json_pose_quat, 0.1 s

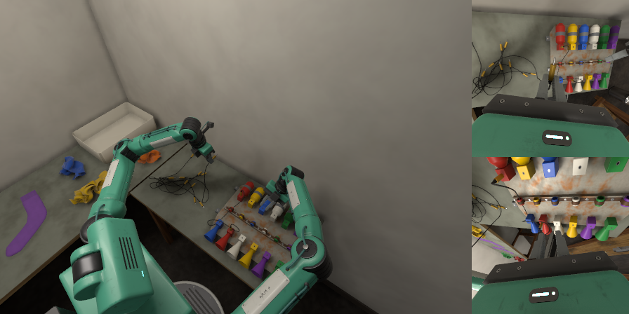R 637 -32 197, -48 21 -85, 14 -94 -31, 22. L 571 259 342, 23 -18 -96, -6 -98 17, 10. Base. Camera 154 -285 1145, 48 44 -76, 69 -73 1
{"right": {"position": [0.637, -0.032, 0.197], "rotation": [0.137, -0.955, -0.107, 0.238], "gripper": 0.022}, "left": {"position": [0.571, 0.259, 0.342], "rotation": [0.088, 0.989, -0.021, 0.119], "gripper": 0.010}, "base": [0.000, 0.000, 0.000]}

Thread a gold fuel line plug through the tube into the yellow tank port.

{"right": {"position": [0.638, -0.033, 0.197]}, "left": {"position": [0.569, 0.210, 0.296], "rotation": [0.107, 0.991, -0.065, 0.037], "gripper": 0.000}}
